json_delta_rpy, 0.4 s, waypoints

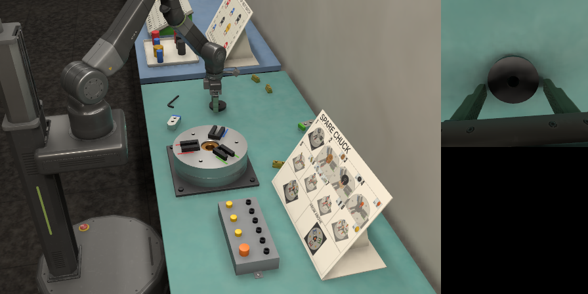R 538 226 22, 0 0 -100, -11 -99 0, 84. Base. Camera 230 -1480 1051, 15 80 -59, 98 -19 0

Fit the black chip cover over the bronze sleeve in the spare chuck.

{"arm": {"position": {"x": -0.1, "y": 0.1, "z": 0.1}, "rotation": {"roll": 0.0, "pitch": -0.4, "yaw": 0.0}, "grip": 0.55}, "base": {"forward": 0.1, "left": -0.2, "turn_left": 0.0}}
